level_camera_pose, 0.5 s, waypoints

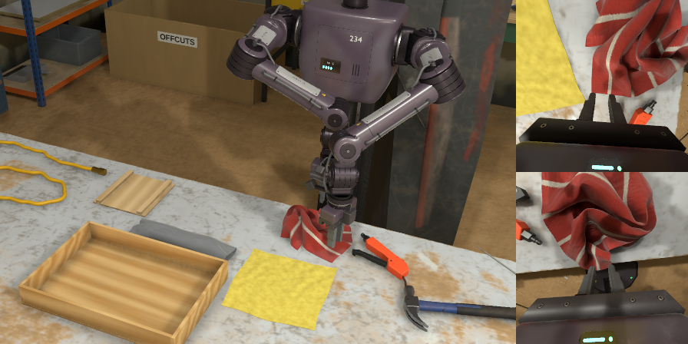R 242 1054 1562, 0 100 -1, -92 0 40, 23. L 243 1055 1370, 0 100 0, 62 0 78, 23. Base. Camera 1114, 2 53 85, 100 -3 0
R561763641500600499408500540023 L561764593500600500562500578023 B500500500

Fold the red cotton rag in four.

R561775641500600500408500540023 L561775593500600501562499578023
